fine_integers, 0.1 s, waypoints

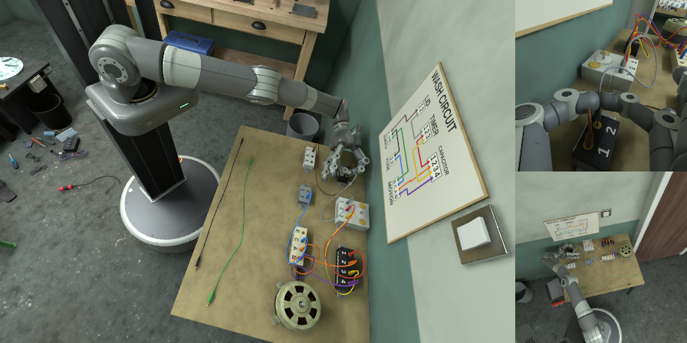R 687 426 64, 75 -62 -24, -62 -78 7, 0, tips 0 -13 158, 30 95 176, 0 6 161, -30 95 176. Base. Camera 706 -200 760, -31 45 -84, 71 70 11
68738,42618,6428,20630,-6585,15787,0,0,-1345,15821,3034,9456,17624,0,562,16061,-3034,9499,17612,0,0,0

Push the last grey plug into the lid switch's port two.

67417,43462,6002,20677,-6551,15721,19,0,-530,15399,3034,9508,17664,0,-838,15161,-3034,9597,17562,-4,0,3
